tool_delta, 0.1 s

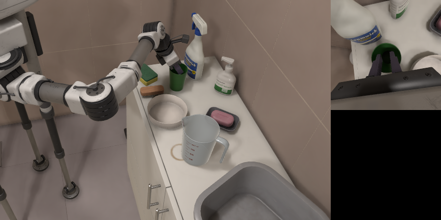R 115 889 1045, 47 87 17, 36 -1 -93, 22. Camera 988, 5 73 68, 100 -7 0

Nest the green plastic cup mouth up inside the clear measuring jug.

R499500502500500500520
